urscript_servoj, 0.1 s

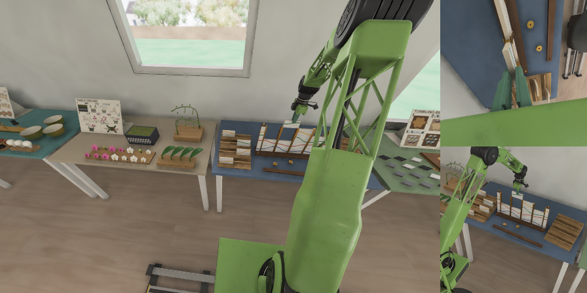R joints 13 37 96 0 46 -103, 861 -178 1037, 1 0 -100, -100 0 -1, 10. Torso joints 663. Base. Camera 22 204 1588, 71 8 -70, 11 -99 0
servoj([0.2202, 0.6511, 1.6834, 0.0078, 0.8026, -1.7962])
rq_move(232)
set_torso([0.663])
set_base([0.000, 0.000, 0.0000])

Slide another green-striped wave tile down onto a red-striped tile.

servoj([0.2209, 0.6646, 1.6937, 0.0081, 0.7779, -1.7971])
rq_move(239)
